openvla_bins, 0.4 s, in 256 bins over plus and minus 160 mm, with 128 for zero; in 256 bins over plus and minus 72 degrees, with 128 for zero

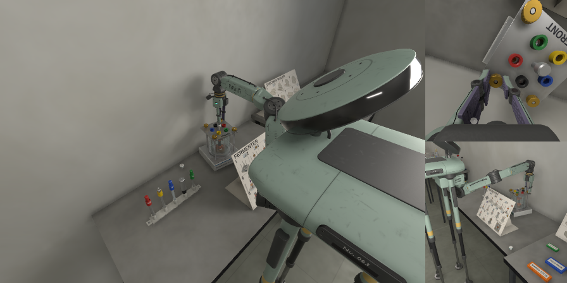R 46 -142 1203, 4 79 61, -46 56 -69, 24. Base. Camera 862, -4 -79 -61

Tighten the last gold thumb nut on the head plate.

128 128 128 126 96 103 83 128 128 128
